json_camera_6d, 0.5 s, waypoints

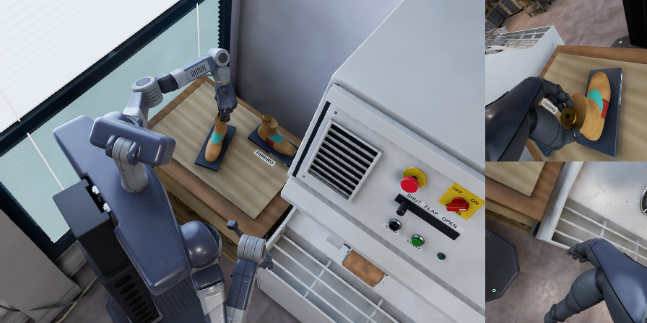R 15 337 1459, -39 66 64, 71 -23 67, 96, tips 15 -12 123, 21 106 124, 4 106 125, -13 107 122, -28 104 102. L -82 -192 1836, -6 49 87, -31 -84 46, 32, tips 16 -22 125, 25 -70 126, 6 -70 126, -9 -40 58, -22 -40 53. Base. Camera 1666, 6 -50 -86
{"right": {"position": [0.015, 0.337, 1.459], "rotation": [-0.588, -0.717, 0.376, 0.707, -0.229, 0.669], "gripper": 0.096, "thumb": [0.015, -0.012, 0.123], "index": [0.021, 0.106, 0.124], "middle": [0.004, 0.106, 0.125], "ring": [-0.013, 0.107, 0.122], "little": [-0.028, 0.104, 0.102]}, "left": {"position": [-0.082, -0.192, 1.836], "rotation": [-0.950, 0.241, -0.199, -0.308, -0.836, 0.455], "gripper": 0.032, "thumb": [0.016, -0.022, 0.125], "index": [0.025, -0.070, 0.126], "middle": [0.006, -0.070, 0.126], "ring": [-0.009, -0.040, 0.058], "little": [-0.022, -0.040, 0.053]}, "base": [0.000, 0.000, 0.000]}

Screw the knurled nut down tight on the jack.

{"right": {"position": [0.014, 0.337, 1.458], "rotation": [-0.588, -0.717, 0.374, 0.710, -0.236, 0.664], "gripper": 0.096, "thumb": [0.015, -0.012, 0.123], "index": [0.021, 0.106, 0.124], "middle": [0.004, 0.106, 0.125], "ring": [-0.013, 0.107, 0.122], "little": [-0.028, 0.104, 0.102]}, "left": {"position": [-0.082, -0.192, 1.835], "rotation": [-0.169, 0.850, -0.499, -0.984, -0.173, 0.040], "gripper": 0.042, "thumb": [0.016, -0.018, 0.125], "index": [0.023, -0.075, 0.126], "middle": [0.006, -0.076, 0.126], "ring": [-0.010, -0.040, 0.064], "little": [-0.022, -0.040, 0.058]}, "base": [0.000, 0.000, 0.000]}
